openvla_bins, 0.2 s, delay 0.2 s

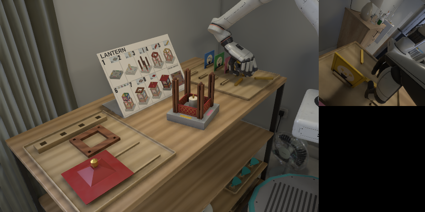R 441 -157 1360, 8 88 47, 80 22 -56, 13, tips 24 42 154, 25 91 157, 9 61 105, -14 57 94, -30 55 85. Base. Camera 585, -6 -87 -49

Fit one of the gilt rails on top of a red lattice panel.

128 131 130 128 128 128 23 128 128 128 128 128 128 128 128 128 128 128 128 128 128 128 128 128 128
